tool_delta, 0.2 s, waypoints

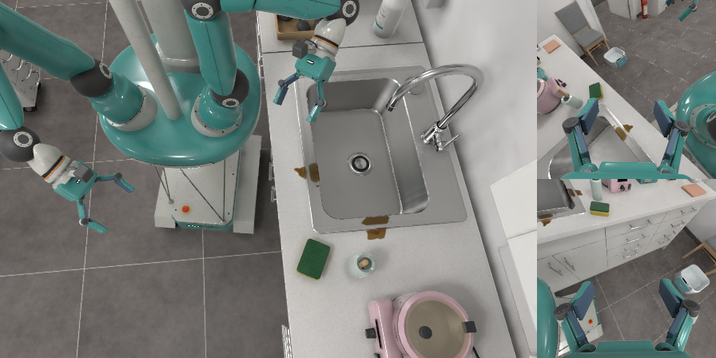R -332 795 218, 65 65 -40, -37 -18 -91, 96. L 62 720 432, -41 57 -71, -75 24 62, 85. Camera 1920, 1 94 35, 100 -1 0

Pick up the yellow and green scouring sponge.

R500500500 L487482525500498496499
